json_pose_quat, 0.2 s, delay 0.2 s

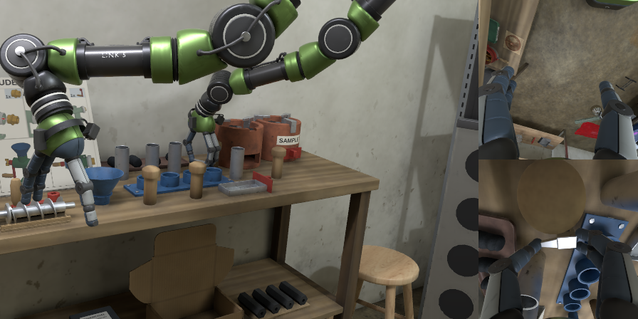R 658 -76 42, -3 0 -100, -99 12 3, 50, tips 0 -33 145, 12 34 147, -12 34 147. L 443 594 137, 0 0 -100, -100 0 0, 126, tips 0 75 145, 12 -74 147, -12 -74 147. Base. Camera -224 1122 457, 51 -82 -26, -84 -54 8
{"right": {"position": [0.658, -0.076, 0.042], "rotation": [0.009, 0.662, -0.749, -0.009], "gripper": 0.050, "thumb": [0.000, -0.033, 0.145], "index": [0.012, 0.034, 0.147], "middle": [-0.012, 0.034, 0.147]}, "left": {"position": [0.443, 0.594, 0.137], "rotation": [0.002, 0.707, -0.707, 0.000], "gripper": 0.126, "thumb": [0.000, 0.075, 0.145], "index": [0.012, -0.074, 0.147], "middle": [-0.012, -0.074, 0.147]}, "base": [0.000, 0.000, 0.000]}

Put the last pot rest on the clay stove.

{"right": {"position": [0.657, -0.077, 0.065], "gripper": 0.035, "thumb": [0.000, -0.018, 0.142], "index": [0.012, 0.021, 0.145], "middle": [-0.012, 0.021, 0.145]}, "left": {"position": [0.442, 0.594, 0.137]}}
